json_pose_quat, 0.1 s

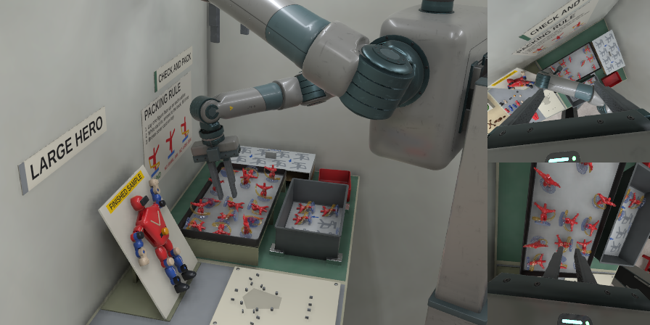R 568 1 150, -21 -11 -97, -87 -44 24, 29. L 629 -90 585, 0 0 -100, 0 -100 0, 128. Base. Camera -278 1175 907, 51 -75 -41, -82 -57 2
{"right": {"position": [0.568, 0.001, 0.150], "rotation": [0.102, 0.845, -0.521, -0.061], "gripper": 0.029}, "left": {"position": [0.629, -0.090, 0.585], "rotation": [0.000, -1.000, -0.001, 0.001], "gripper": 0.128}, "base": [0.000, 0.000, 0.000]}

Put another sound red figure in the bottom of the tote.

{"right": {"position": [0.567, -0.009, 0.129]}, "left": {"rotation": [0.001, -1.000, -0.001, 0.001]}}
